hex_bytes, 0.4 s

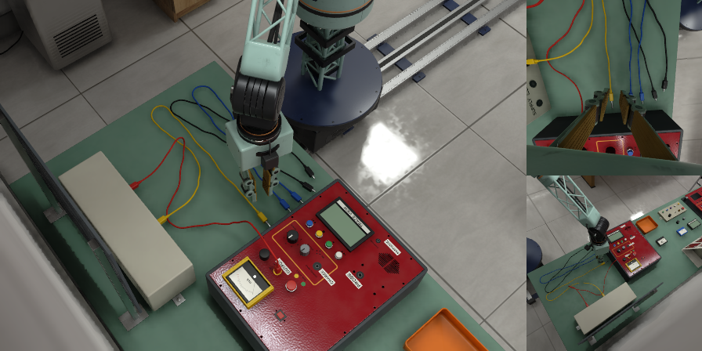R 0 1258 694, 1 100 -4, 90 1 43, 28. Base. Camera 1356, 1 87 50, 100 -1 0

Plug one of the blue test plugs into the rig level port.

75CA7396C7EA7F85E2D74800800800
